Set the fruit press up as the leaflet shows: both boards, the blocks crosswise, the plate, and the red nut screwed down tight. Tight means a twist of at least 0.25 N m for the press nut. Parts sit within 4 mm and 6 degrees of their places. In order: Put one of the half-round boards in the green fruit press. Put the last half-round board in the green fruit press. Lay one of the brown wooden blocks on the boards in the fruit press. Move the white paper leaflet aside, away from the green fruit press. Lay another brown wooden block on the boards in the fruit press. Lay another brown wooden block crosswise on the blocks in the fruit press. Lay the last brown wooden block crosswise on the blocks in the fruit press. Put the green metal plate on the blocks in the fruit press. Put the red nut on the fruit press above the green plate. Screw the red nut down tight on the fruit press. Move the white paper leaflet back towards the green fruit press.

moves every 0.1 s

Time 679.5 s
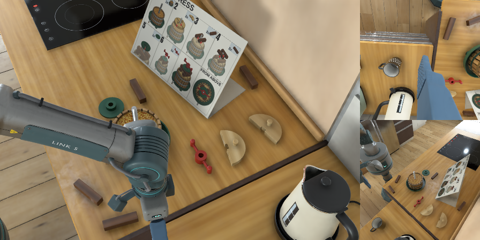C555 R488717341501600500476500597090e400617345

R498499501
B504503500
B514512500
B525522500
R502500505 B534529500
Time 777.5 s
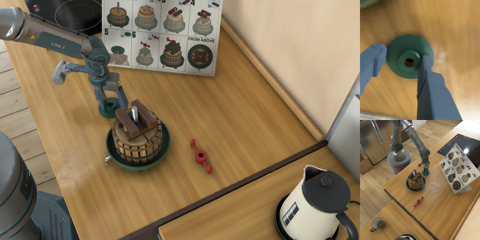C555 R440788470500600501401500511058e374663437

R499499499500500500460
R499499499500500500460
R499499500500500499464
R499497500
R499492500
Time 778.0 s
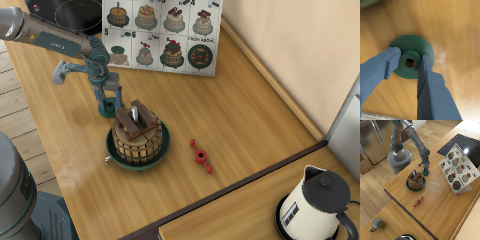C555 R440788470500600500401500511035e373663437

R499485499500500500500
R499478499
R499475499
R500482499
hold
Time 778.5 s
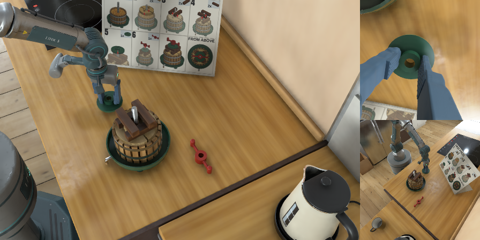C555 R440779470500600500401500511035e369661435

hold
hold
R505473493500506500500
R511449486500511500500
R513438482500514499500
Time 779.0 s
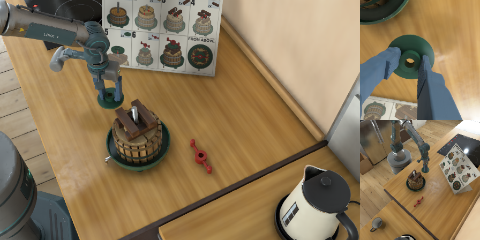C555 R442769468499600500402499519035e366660432

R513440483500514499500
R514441484500514500500
R515442482499515500500
R518448479499517500500
R521454475500520499500
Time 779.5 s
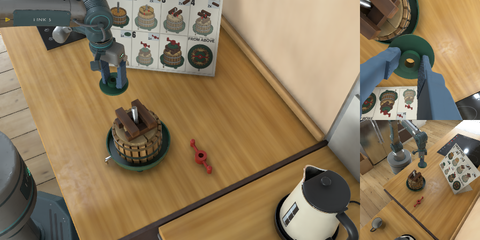C555 R450739458499600500411499546035e362658427

R526464470500525499500
R529473465499530500500
R534482461499533500500
R536490458499535499500
R535499458499535499500
